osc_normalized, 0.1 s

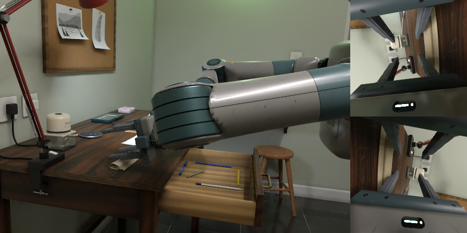R 754 -13 814, 95 20 -26, 26 0 97, 70. L 754 66 813, 95 -20 -26, -26 0 -97, 70. Base. Camera 363 920 1072, 21 -96 -18, -97 -22 5

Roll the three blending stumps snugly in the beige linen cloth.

[-0.054, -0.003, 0.004, 0.000, 0.000, 0.000, -0.09, -0.054, 0.001, -0.002, 0.000, 0.000, 0.000, -0.10, 0.000, 0.000, 0.000]
